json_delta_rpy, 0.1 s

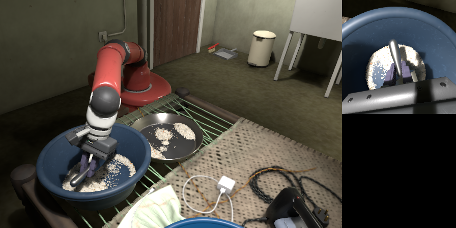R 520 -585 83, -7 -33 -94, -92 -34 19, 16. Camera 1034 -825 625, -55 64 -54, 74 67 5

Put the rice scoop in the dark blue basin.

{"arm": {"position": {"x": 0.0, "y": 0.0, "z": -9.5}, "rotation": {"roll": 0.2, "pitch": 0.4, "yaw": 0.0}, "grip": 0.00}}
